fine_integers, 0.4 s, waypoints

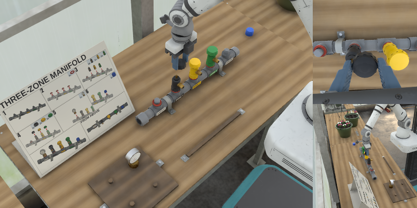R 557 145 185, -1 -1 -100, -5 -100 1, 42. Base. Camera -47 947 1228, 41 -46 -79, -75 -67 0
55725,14515,18542,31290,-843,-129,4218,0,0,0

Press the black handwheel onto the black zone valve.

54941,17395,16936,31308,-1470,-100,3187,-25,0,0
